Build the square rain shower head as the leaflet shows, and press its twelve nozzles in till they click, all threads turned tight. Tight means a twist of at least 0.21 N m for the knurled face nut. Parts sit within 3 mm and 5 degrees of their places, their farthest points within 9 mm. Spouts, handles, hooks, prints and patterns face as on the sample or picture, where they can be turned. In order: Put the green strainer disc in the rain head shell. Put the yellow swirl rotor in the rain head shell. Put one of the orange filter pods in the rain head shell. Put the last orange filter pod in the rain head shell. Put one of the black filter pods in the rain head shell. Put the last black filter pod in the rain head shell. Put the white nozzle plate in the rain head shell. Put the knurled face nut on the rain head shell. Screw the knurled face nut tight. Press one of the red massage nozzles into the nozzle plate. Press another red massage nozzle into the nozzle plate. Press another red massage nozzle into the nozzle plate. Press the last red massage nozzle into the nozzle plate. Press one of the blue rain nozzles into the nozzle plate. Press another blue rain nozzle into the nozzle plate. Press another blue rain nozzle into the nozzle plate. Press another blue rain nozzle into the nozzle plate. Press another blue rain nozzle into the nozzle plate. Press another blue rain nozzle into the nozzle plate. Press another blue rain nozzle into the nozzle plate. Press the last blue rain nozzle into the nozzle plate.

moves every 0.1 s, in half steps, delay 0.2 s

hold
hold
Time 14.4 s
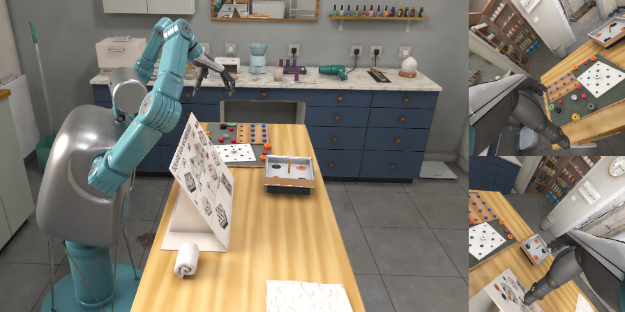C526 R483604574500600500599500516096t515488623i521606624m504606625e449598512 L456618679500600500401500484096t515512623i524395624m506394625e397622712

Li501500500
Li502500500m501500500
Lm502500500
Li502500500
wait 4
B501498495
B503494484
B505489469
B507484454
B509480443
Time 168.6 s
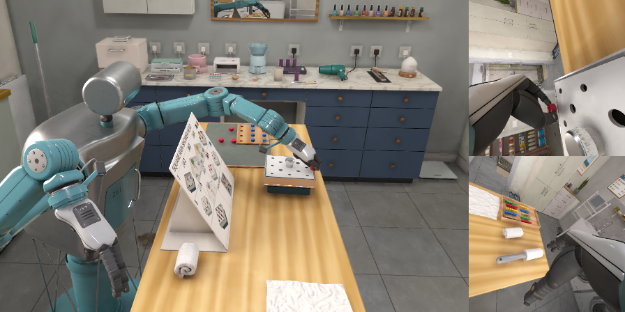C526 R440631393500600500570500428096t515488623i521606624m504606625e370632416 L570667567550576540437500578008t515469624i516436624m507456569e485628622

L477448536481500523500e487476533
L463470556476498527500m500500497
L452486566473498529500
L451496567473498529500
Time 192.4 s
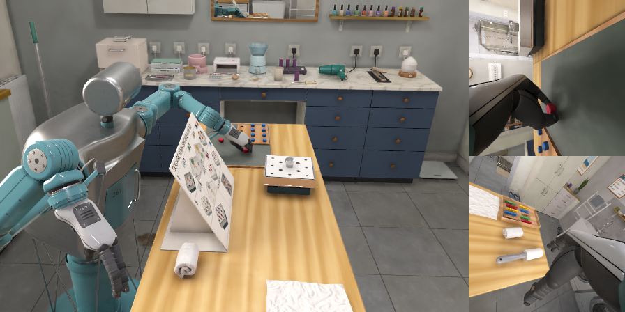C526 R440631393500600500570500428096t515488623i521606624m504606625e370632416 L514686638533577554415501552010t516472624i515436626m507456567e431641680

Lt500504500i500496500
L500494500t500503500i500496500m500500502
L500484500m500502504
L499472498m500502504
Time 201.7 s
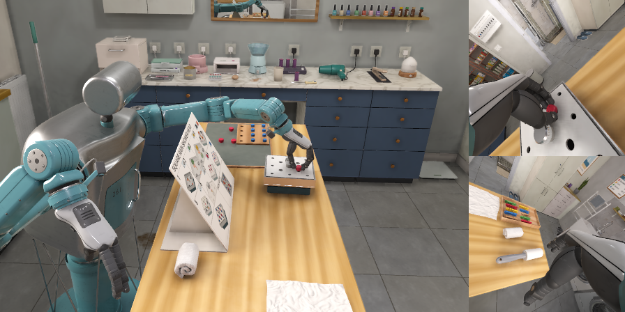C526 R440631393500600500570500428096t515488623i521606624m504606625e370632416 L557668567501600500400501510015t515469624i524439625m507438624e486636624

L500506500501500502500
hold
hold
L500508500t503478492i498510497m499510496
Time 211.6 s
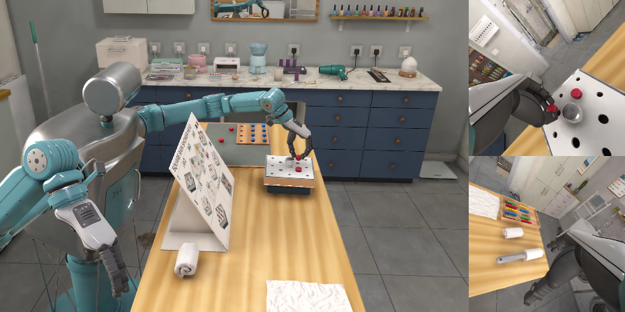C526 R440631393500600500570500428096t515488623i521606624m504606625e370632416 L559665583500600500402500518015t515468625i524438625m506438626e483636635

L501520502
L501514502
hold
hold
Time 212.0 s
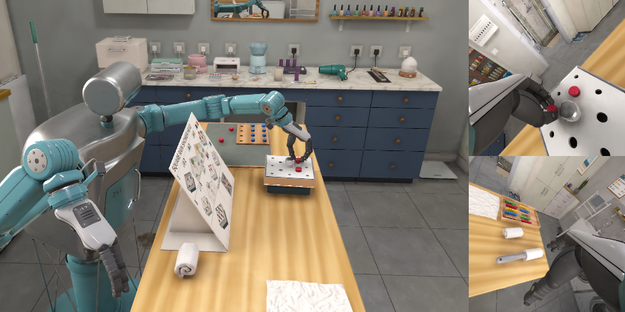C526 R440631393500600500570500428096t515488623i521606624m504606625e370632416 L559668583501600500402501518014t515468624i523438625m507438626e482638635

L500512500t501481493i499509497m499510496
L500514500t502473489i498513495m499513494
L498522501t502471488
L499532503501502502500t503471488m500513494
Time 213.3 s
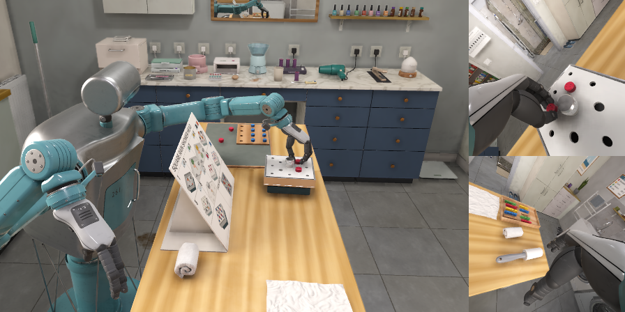C526 R439631393500600500570500428096t515488623i521606624m504606625e370632416 L559670583502600499405502532014t516467624i524437625m507438625e482640637

L500502500t500501500i500499500m500499500
Lt500501500i500498500m500498500
L500502500t500501500i500498500m500498500
L500500500t500502500i500497500m500498500
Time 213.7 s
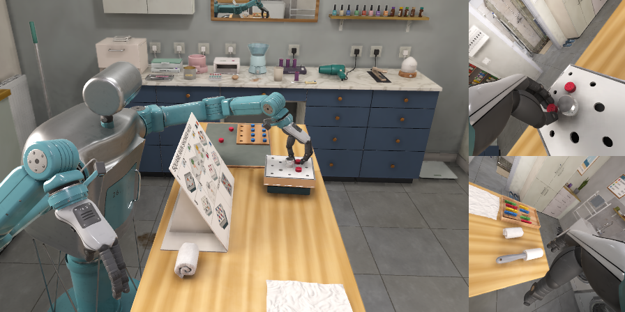C526 R440631393500600500570500428096t515488623i521606624m504606625e370632416 L559669583500600500405500531017t516469624i524436625m507437626e482640637

L500492500t500504500i500496500m500496500
L500482500t500503500i500498500m500498500
L500468500t500504500i500499500m500497500
L498456504m500499500e500472496
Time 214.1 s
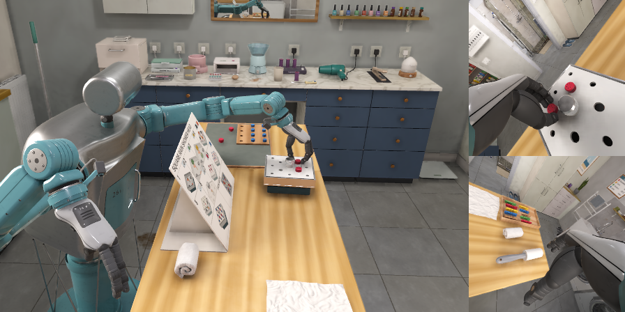C526 R440631393500600500570500428096t515488623i521606624m504606625e370632416 L559669583500600500405500532024t515472624i524432625m507433625e482639637

L483452519500496500500
L463458540500492500500
L446476563500488500500
L435492576500484500500
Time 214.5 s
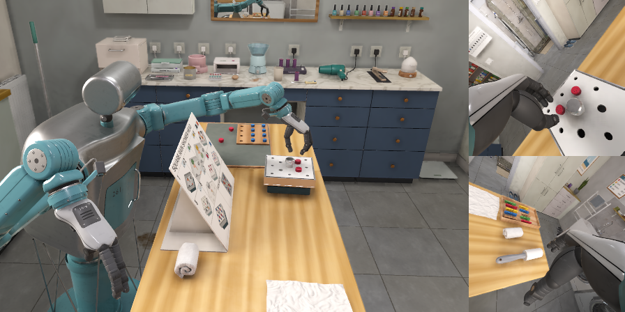C526 R440631393500600500570500428096t515488623i521606624m504606625e370632416 L556659586501600500405500530027t515474624i524432625m507432626e481635637

L429504582501482502500
L427510583499482503500
L429512582499484503500
L429512582501484502500
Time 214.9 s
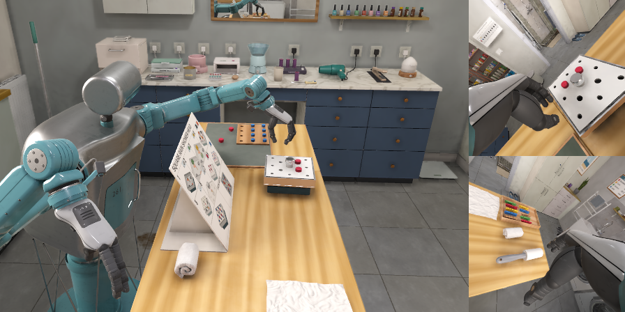C526 R440631393500600500570500428096t515488623i521606624m504606625e370632416 L543658602501600500402501518027t515475624i524432625m507432626e472636653

L429512582501484502500
L429512582501484502500
L429512582498484501500
L429512582498484501500
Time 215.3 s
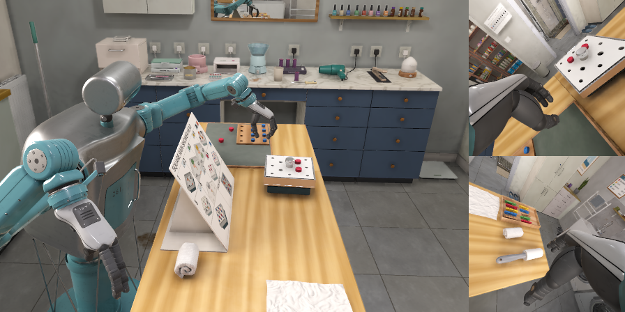C526 R440631393500600500570500428096t515488623i521606624m504606625e370632416 L527660619501600500400501507027t515475624i524432625m507432626e457638668

L429512582501484502500
L428512580501482502500e402508535
L429514582501482502500
L431514581499484503500
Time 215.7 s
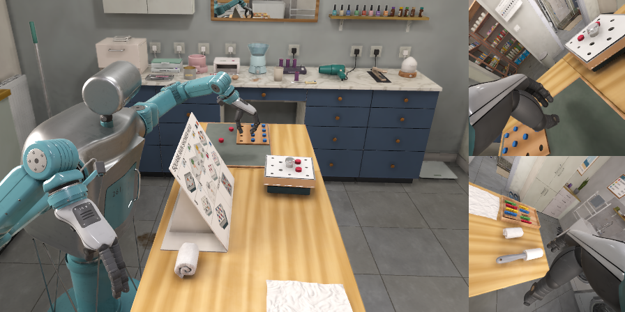C526 R440631393500600500570500428096t515488623i521606624m504606625e370632416 L512663637501600500400501494027t515475624i524432625m507432626e436639678

L430520579501484502500
L432526578500484500500e395514502
L442536568500486500500
L453542554500490500500
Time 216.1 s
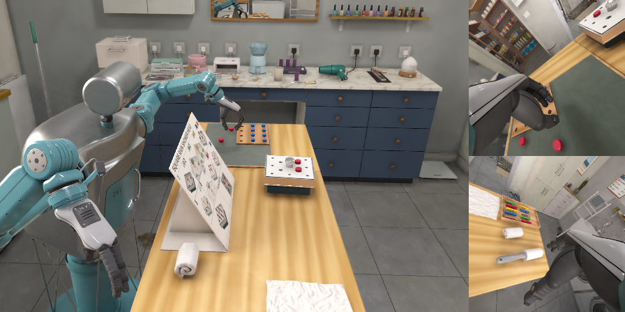C526 R440631393500600500570500428096t515488623i521606624m504606625e370632416 L497667654500600500402500482027t515475624i524432625m507432626e414641682

L470544536501494502500
L481540520501496502500
L493530508
L498518504
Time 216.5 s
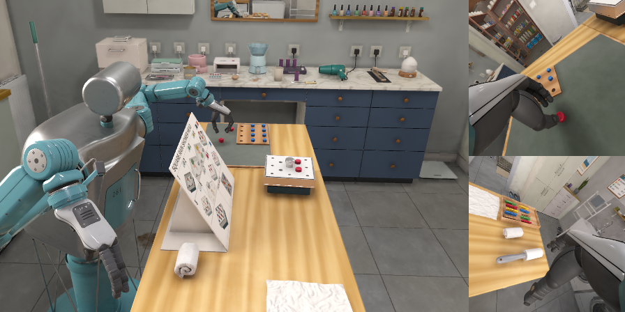C526 R440631393500600500570500428096t515488623i521606624m504606625e370632416 L488675664500600500403500476027t515475624i524432625m507432626e397643681

hold
hold
hold
L500508500
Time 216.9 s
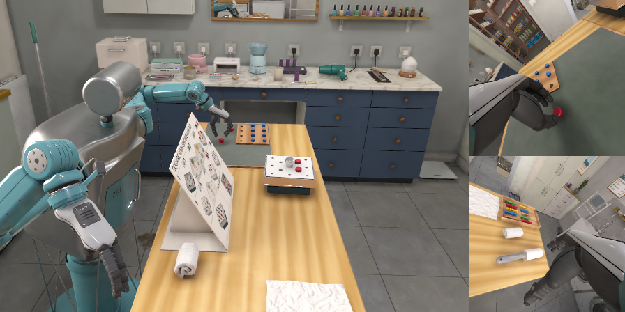C526 R440631393500600500570500428096t515488623i521606624m504606625e370632416 L487678665500600500403500475027t515475624i524432625m507432626e395643680

L500516500
L500522500e497508499
L500524500t500497500i500502500m500503500
L500520500t500495500i500504500m500506500
L500514500i500504500
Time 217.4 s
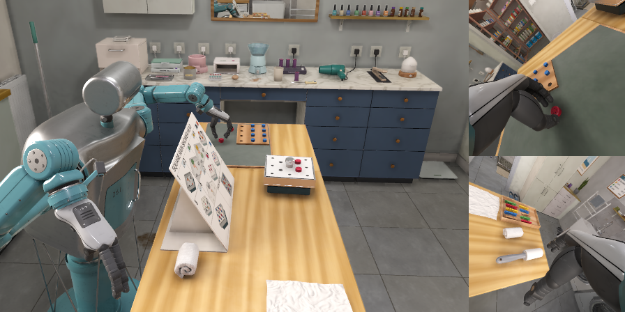C526 R440631393500600500570500428096t515488623i521606624m504606625e370632416 L487681665500600501403500475027t515475624i524432625m507432626e395643680

L500508500t500496500i500505500m500506500
Lt500499500i500505500m500506500
Lt500501500i500505500m500500499
Lt500498500i499500500m499502499
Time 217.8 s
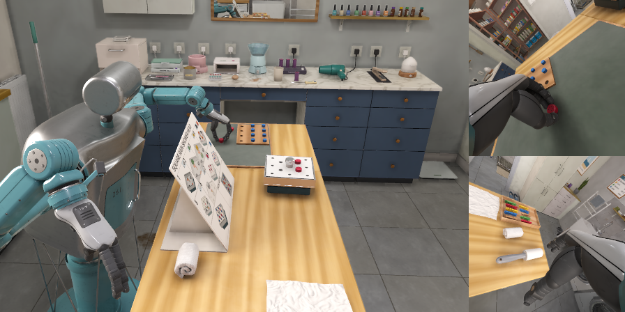C526 R440631393500600500570500428096t515488623i521606624m504606625e370632416 L488684665500600501403500475019t515470624i524436625m507437626e394644680

Lt500491498i499501499m499503498
L500500500t501487497i499502499m499505498
L500494500t501491497i500502499
L500486500i500504499m500505498
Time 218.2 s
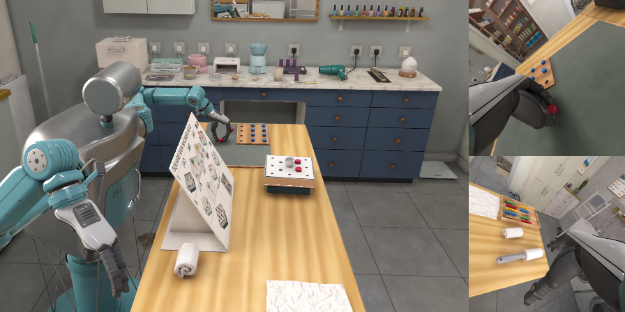C526 R440631393500600500570500428096t515488623i521606624m504606625e370632416 L487684665500600501403500475017t515471625i524438625m506439625e394644680

L500470500t500492498
L501454497
L509440483500504500500e526496506
L520432466500508500500t500491498i499504499m500506498e547498510
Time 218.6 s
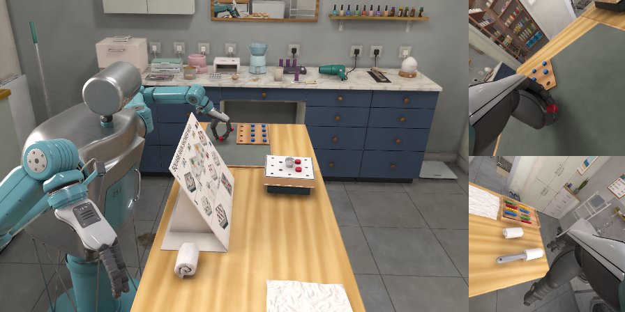C526 R440631393500600500570500428096t515488623i521606624m504606625e370632416 L487681665500600500403500475016t516469624i524438625m506439625e395643680

L534438442500512500500
L547450420500516500500
L553466408500520500500t501490497
L556478404500520500500
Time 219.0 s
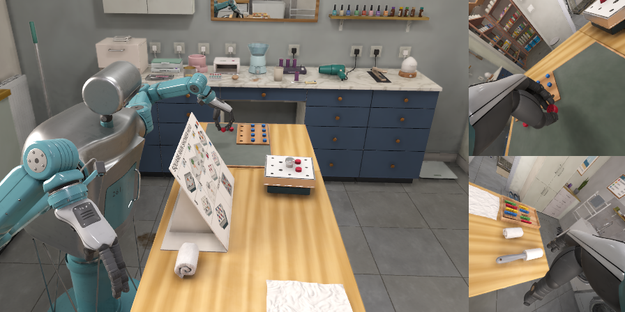C526 R440631393500600500570500428096t515488623i521606624m504606625e370632416 L491668658500600500402500480016t515470624i524438625m506439625e404642682

L557484401500520500500
L557486401500522500500
L557488401500522500500i499505499
L557488401499520498500
